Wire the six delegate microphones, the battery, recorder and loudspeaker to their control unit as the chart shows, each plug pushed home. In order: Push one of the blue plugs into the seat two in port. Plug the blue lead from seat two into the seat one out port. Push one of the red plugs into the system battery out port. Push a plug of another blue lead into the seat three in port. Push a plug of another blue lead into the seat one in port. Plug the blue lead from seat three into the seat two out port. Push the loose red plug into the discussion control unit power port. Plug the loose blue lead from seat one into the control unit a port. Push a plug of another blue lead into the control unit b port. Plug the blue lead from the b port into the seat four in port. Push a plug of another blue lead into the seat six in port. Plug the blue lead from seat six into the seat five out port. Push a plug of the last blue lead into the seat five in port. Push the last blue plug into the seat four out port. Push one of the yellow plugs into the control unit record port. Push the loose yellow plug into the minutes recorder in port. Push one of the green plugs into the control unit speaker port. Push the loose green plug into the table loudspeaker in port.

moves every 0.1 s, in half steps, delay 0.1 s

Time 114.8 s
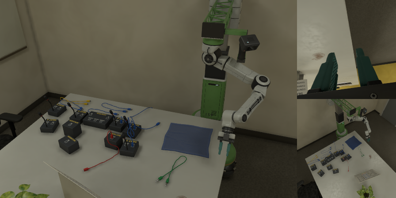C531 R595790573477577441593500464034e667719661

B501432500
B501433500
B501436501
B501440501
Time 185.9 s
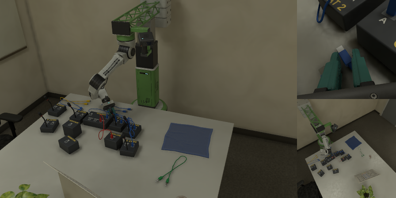C531 R418823728545561434417500444022e399731706

hold
hold
hold
hold
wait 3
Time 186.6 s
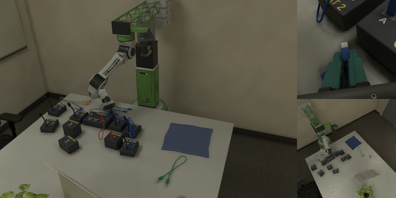C531 R418823728544562435417500444014e399731706

R501500501
Re493498504
hold
hold
hold
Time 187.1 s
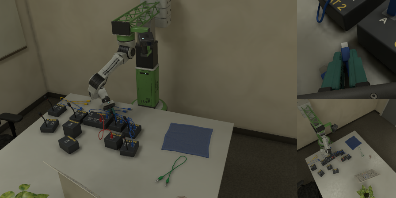C531 R418823728544561435417500444014e398731706

R500498500500500500510
R501496499500500500508
R504496493
R507498490
R504502493
hold
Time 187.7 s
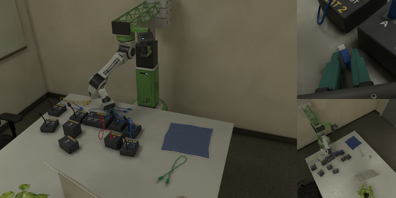C531 R419822727544562435417500444022e399730705

R500502500
R500502500500500500478
hold
hold
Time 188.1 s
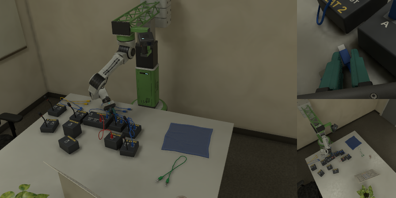C531 R419823727544561435417500444015e399730705

hold
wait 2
R501472510504500502500
R501440521508498506500
R486412532519494515500
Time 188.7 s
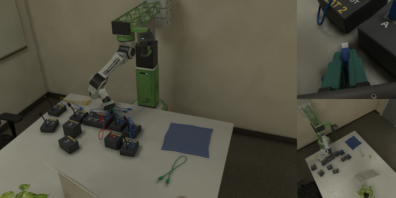C531 R419821728544562435417500444014e399729705

R471402539532492522500e542396454
R457406539540488531500e566384451
R445418535544486535500
R440432530546484536500
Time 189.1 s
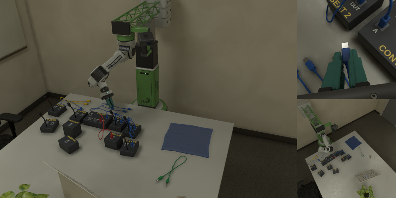C531 R415804734538577449420500441014e408709696

R439442525544482538500
R436450520543480539500
R435458515540478542500
R433466508539478543500
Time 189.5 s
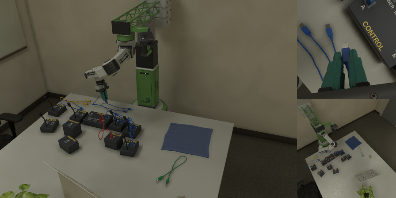C531 R401789741516598484429500430014e432695688

R433472503537476545500e627520495
R434480494536474546500e620540504
R432492484533474549500
R436508470530472549500
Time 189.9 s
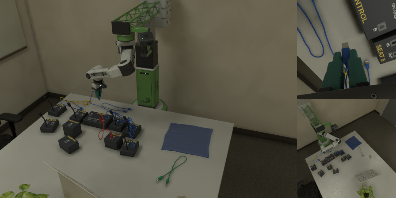C531 R387783742485598511442500418014e457698687

R440526455526472547500
R455554435520474542500e592598539
R472576424513480531500
R487574435507488519500
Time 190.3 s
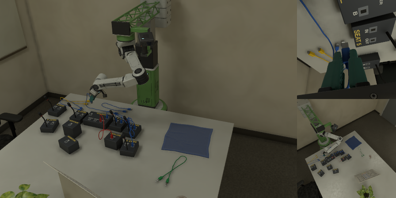C531 R376786735455586522457500410014e479717693

R498560452503494509500
R502534473
hold
R499502499
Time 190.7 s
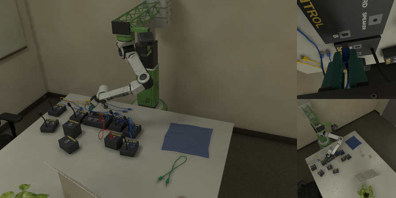C531 R374800723443579522464500407014e485728697

hold
hold
R499504501500500503500
R499510501
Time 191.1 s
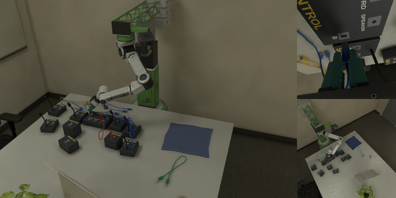C531 R374800722443579522464500407014e485728697

R500512500501500504500
R500512500
R500512500
R499512501
